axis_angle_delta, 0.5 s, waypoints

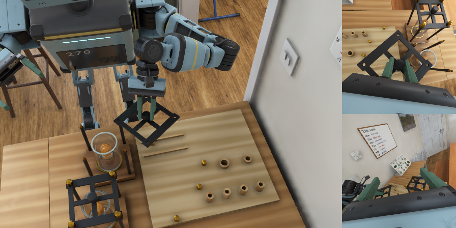R 516 -144 449, 75 66 -7, 63 -75 -20, 110. L 513 171 253, 53 -16 -84, -29 -96 0, 27. Base. Camera 1162 147 1134, -59 9 -81, 17 99 -1

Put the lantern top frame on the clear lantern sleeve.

right position: 0.0 0.0 0.0
left position: 1.2 -14.2 0.0; rotation: 0.00 -0.01 -1.00 35.1; gripper: 0.0
base: 0.0 0.0 0.0
